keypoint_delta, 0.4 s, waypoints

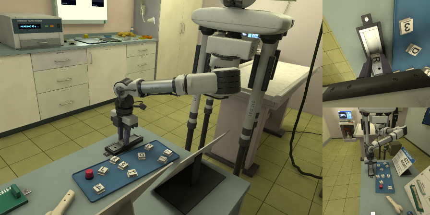R -115 518 807, -1 100 0, 76 1 -65, 25. Camera 552, 3 41 91, 100 -8 0

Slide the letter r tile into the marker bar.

R533501540505500496496500504
